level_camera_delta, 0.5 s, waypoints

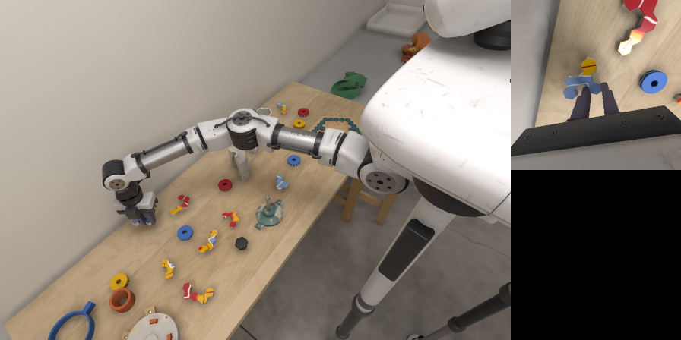R -417 753 469, 0 100 -2, 100 0 -1, 21. Base. Camera 1662, -7 75 66, 100 9 0

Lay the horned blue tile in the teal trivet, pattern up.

R683445546501461500491 B500500500
